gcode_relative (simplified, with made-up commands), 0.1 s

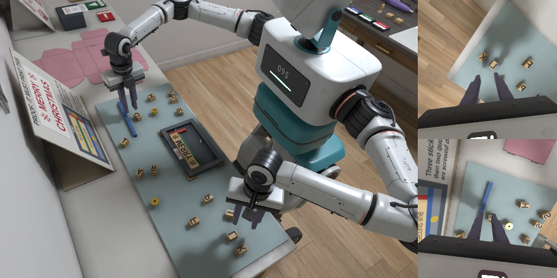R 533 -314 864, -1 1 -100, -98 -20 1, 24. L 393 257 875, 0 0 -100, 76 -65 0, 40. Base. Camera 692 503 1626, -35 -56 -75, -88 47 7

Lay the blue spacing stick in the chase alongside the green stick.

T1 G91 G1 X5.4 Y-6.1 Z0.1 A0.0 B0.0 C-3.1 S24.1
T2 G91 G1 X0.0 Y0.0 Z0.0 A0.0 B0.0 C0.0 S40.7
